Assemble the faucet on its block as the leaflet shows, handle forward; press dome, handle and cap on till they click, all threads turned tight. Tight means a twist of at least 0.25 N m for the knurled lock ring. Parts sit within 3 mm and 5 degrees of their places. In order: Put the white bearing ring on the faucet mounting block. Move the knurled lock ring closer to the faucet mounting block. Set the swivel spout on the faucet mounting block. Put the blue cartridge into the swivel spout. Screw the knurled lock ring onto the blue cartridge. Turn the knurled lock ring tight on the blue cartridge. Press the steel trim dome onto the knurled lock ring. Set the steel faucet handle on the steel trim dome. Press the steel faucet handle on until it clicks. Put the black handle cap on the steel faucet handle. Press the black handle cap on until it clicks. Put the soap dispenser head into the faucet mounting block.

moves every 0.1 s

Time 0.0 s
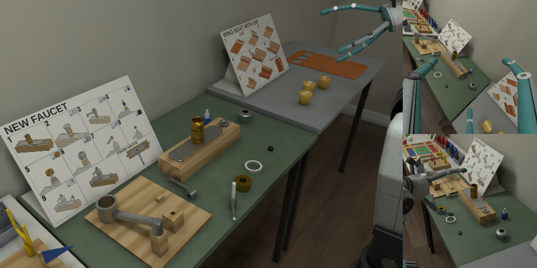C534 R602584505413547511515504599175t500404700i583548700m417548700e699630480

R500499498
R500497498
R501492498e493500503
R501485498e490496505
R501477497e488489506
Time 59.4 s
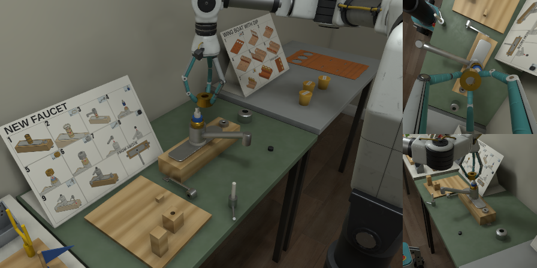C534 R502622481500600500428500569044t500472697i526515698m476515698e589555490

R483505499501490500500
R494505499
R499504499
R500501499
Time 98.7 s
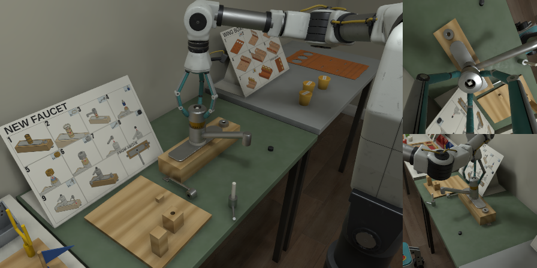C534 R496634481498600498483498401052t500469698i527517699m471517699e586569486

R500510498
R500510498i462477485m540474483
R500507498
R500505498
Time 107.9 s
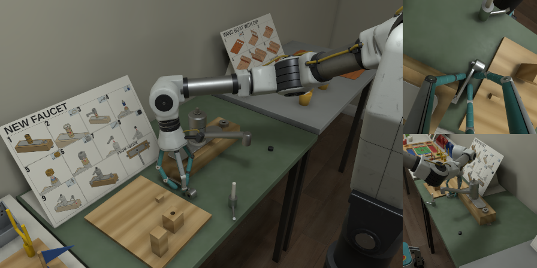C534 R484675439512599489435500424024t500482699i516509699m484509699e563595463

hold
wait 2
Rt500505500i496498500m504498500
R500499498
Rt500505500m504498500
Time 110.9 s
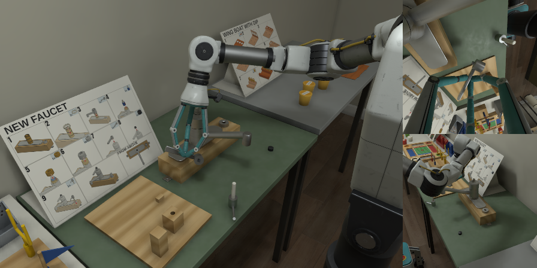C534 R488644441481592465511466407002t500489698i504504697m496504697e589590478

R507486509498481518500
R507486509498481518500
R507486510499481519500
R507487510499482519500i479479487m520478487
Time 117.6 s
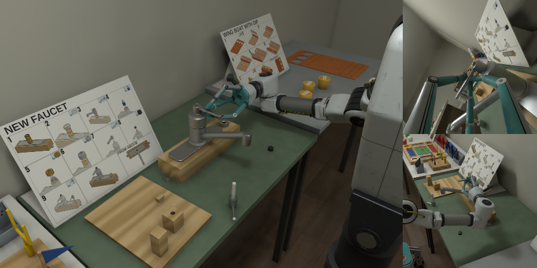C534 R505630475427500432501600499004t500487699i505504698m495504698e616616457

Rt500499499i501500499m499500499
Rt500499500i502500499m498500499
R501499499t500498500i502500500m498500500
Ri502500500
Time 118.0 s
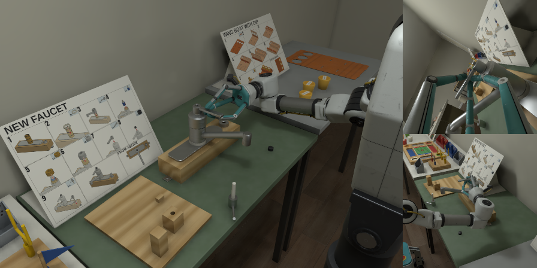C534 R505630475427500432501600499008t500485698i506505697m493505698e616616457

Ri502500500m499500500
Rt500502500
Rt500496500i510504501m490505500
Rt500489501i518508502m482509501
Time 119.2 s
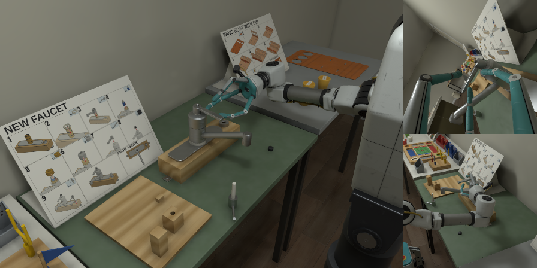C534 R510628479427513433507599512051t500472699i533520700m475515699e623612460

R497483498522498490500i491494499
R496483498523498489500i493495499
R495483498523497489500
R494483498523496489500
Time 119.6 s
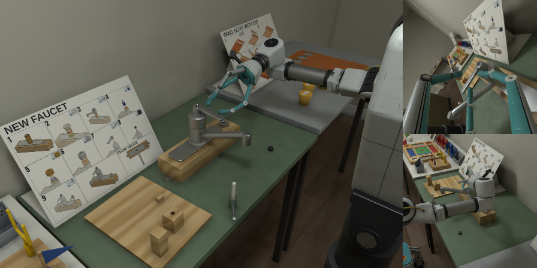C534 R510625479431535436516593534045t500472699i525515699m475514699e628604467

R492484498522495489500
R491486497522495489500
R490487497522495488500
R490487497522494488500
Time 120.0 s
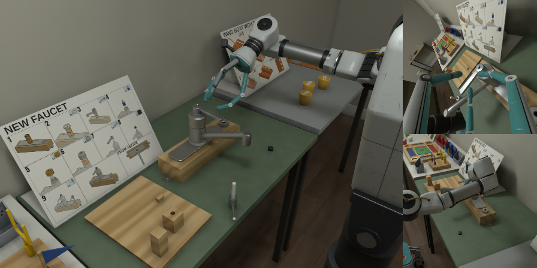C534 R507623479440557444524579556044t500472699i525515699m475514699e627595474

R489488498521494488500
R488489498521493488500
R487491498520493487500
R487492497521492487500
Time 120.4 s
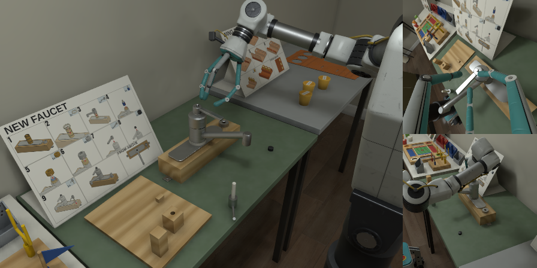C534 R504621480453576456528561574044t500472699i525515699m475514699e619588480

R486493497520492487500
R486494497520492486500
R486495498519492486500
R486496497519491485500
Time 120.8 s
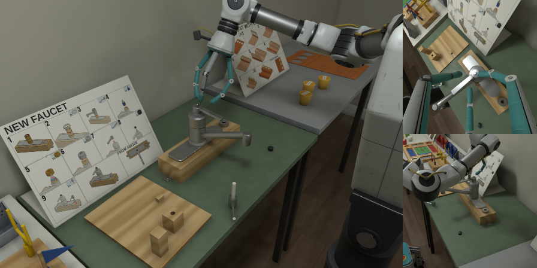C534 R501621480470591472528537589044t500472699i525515699m475514699e607582484

R486498497519491485500
R486499497518491485500
R486501496518491484500
R487503496517490484500e456479500
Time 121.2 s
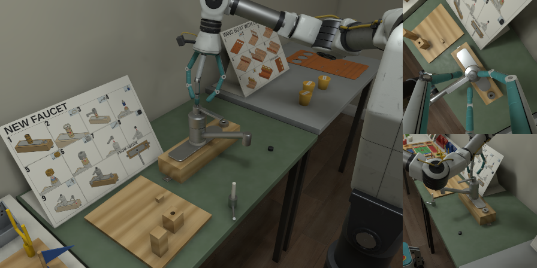C534 R497622481488599488523514596044t500472699i525515699m475514699e593576485

R490508497515491486500e465477501
R494515498511494490500e479481502
R498518499507497494500e491488502
R500516498e498496501
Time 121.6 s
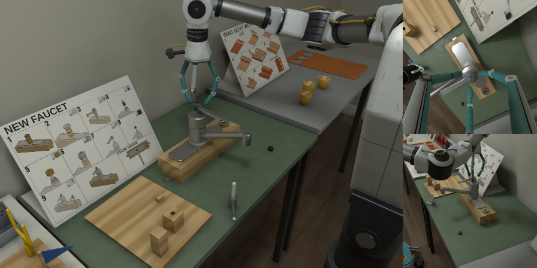C534 R496626481500600500517500599044t500472699i525515699m475514699e584570486

R500511498
hold
hold
R500500499
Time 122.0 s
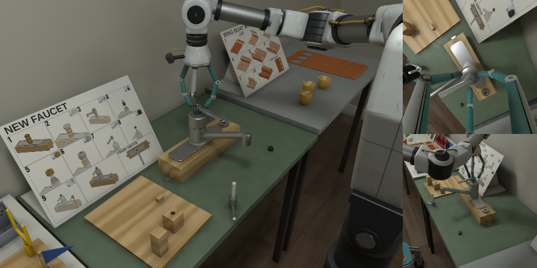C534 R496629481500600500517500599044t500472699i525515699m475514699e584570486

hold
hold
R500500499t500505500i495497500m505497500
R500501499t500511500i490494500m510494500
R500502499t500511500i490494500m510494500
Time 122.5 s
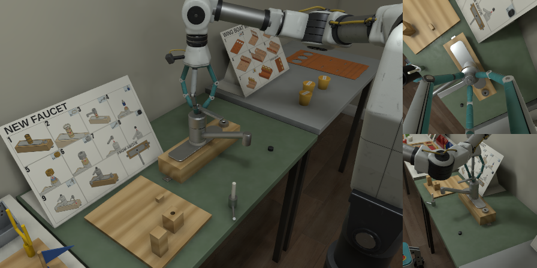C534 R496629481500600500517500599033t500477699i520512700m480512699e584570486

R500502499t500505499i493496498m507496498
Rt500511496i485491494m515492494
R501501499t500519493i476486490m523487490
Rt500519493i476486490m524486490
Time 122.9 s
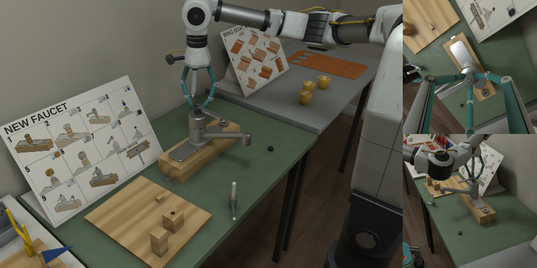C534 R496630481500600500517500599022t500483698i515509699m485509698e584570485

hold
hold
R500502499t500528489i463478481m536479482
R500504499t500537483i453472471m546473472
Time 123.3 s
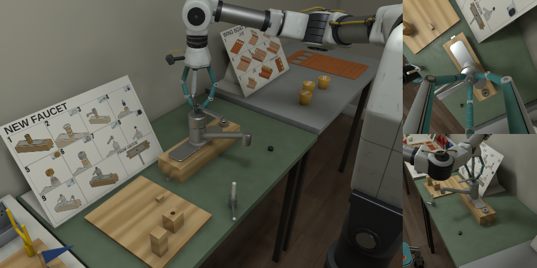C534 R496630481500600500517500599021t500484698i515510699m486509698e584570485

R500506499t500537483i453471471m547473472
R500508499
R500510499i453470471m547472472
R500512499
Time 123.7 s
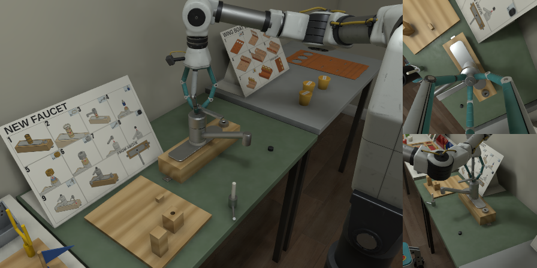C534 R496630481499600500517500599020t500485697i514510698m486509698e584571485

R500513499
R500513500
hold
hold
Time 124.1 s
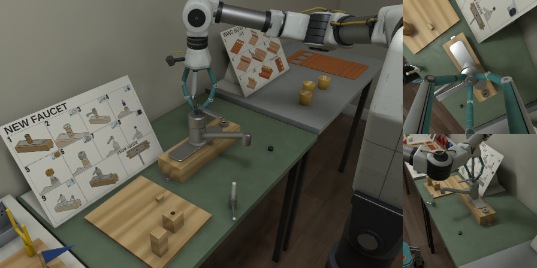C534 R496631481499600501517500599020t500484697i514510698m486509698e584571485

R500509500
R500505500
R500501500
R501498499
R501496499t500537483i453472471
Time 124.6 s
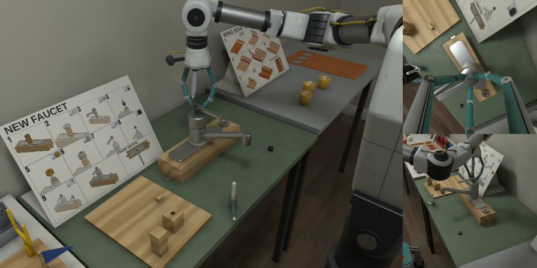C534 R496630481500600500517500599020t500484697i514510698m486509698e584570485

R501495499
hold
hold
hold
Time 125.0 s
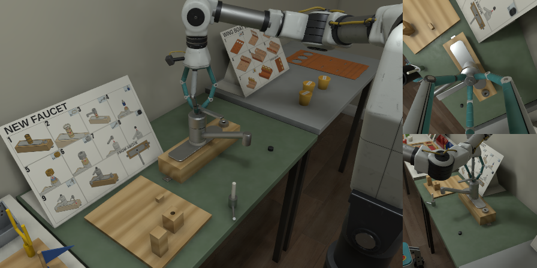C534 R496630481500600500517500599020t500484697i515510698m486509698e584570485

R500497499t500519493i474484489m525485489
R500499499t500499500i500500501m500500501
Ri501500500m499500500
R500500499t500499500i501501500m499501500
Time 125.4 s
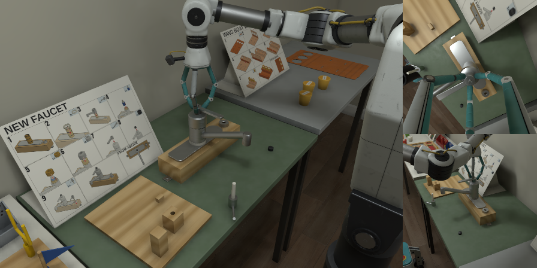C534 R496630481500600500517500599025t500481697i517511699m484509699e584570486

Rt500499499i501501499m499501499
Rt500499500i501501500m499501500
Rt500494501i505503500m495503500
Rt500492502m494503501
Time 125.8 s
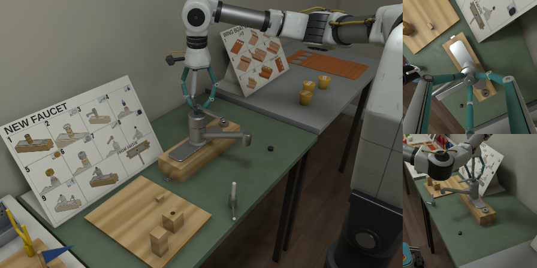C534 R496630482500600500517500599034t500477698i520513699m480512699e584570486

R500495498i504502501
R501477498t500497501i503501500m497502500
R504458496m498501500e501480506
R515451488i502500500e512470511
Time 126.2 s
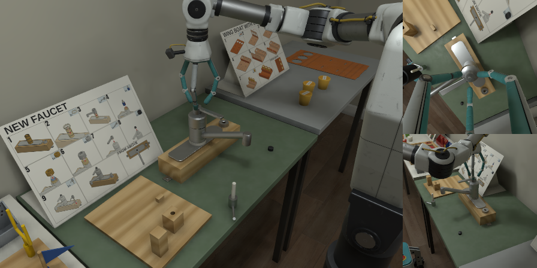C534 R496625481500600500517500599042t500472699i523514699m476514699e584568486

R529457478e523468513
R542475469e535478512
R550492463e543491509
R553508461
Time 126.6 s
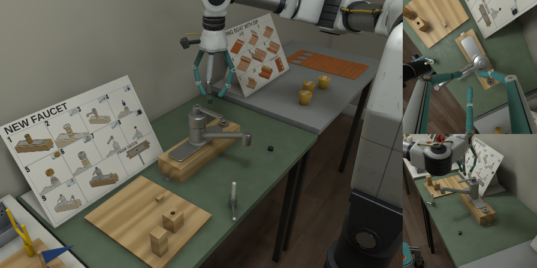C534 R507615474499600501517499599043t500472699i524514699m476514699e593560490

R551517463
R537515472
hold
hold
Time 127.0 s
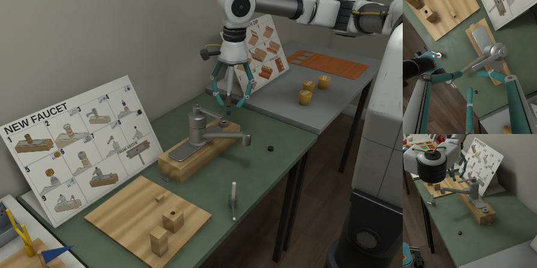C534 R520620465499600501517499599043t500472699i524514699m476514699e604562491

hold
hold
hold
B500499500
B503493500
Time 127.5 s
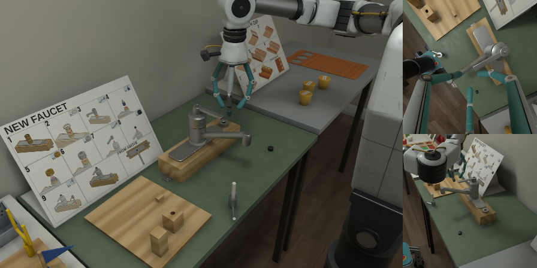C534 R521620464500600500517500599043t500472699i524514699m476514699e604562491

B508481500
B513466500
B517454499
B520447499
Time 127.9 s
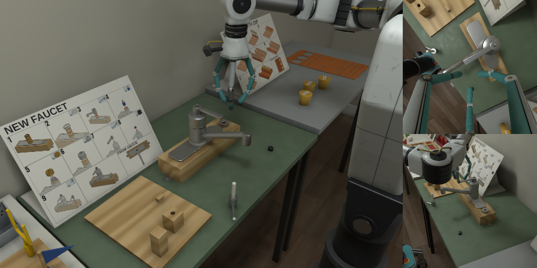C534 R522620473500600501517499599043t500472699i524514699m476514699e609562503

B522444499
B522445500
B520450500
B517459499
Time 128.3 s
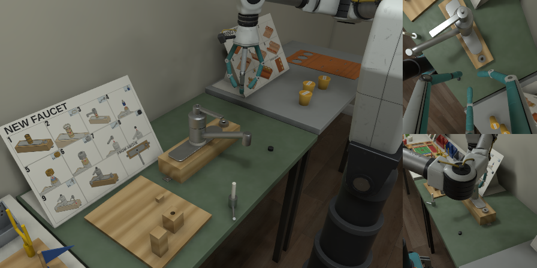C534 R534621502499600500517500598043t500472699i524514699m476514699e617562527

B512470499
B507483500
hold
hold
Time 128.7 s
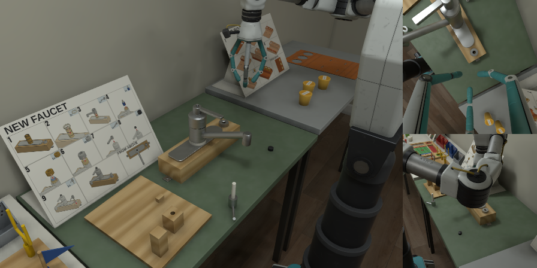C534 R537620511499600500517500598043t500472699i524514699m476514699e618562536

hold
R501499499
hold
hold
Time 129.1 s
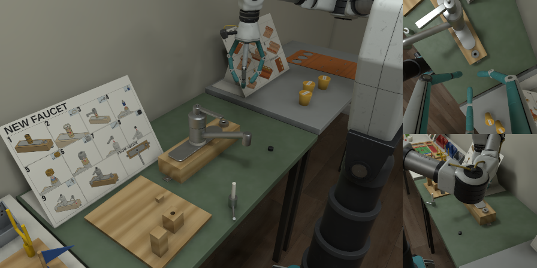C534 R535620509500600501517499598043t500472699i524514699m476514699e619562536

hold
hold
hold
hold
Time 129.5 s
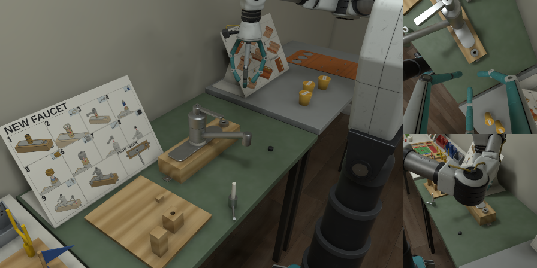C534 R536620510500600500517500598043t500472699i524514699m476514699e620562536

R515510487
R530522476500499500500
R542534468
R546539466
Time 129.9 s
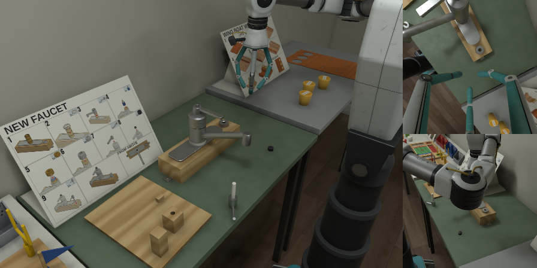C534 R541624506500600500517500599043t500472699i524514699m476514699e625564536

R544544467
R541549469
R536554472
R530556477
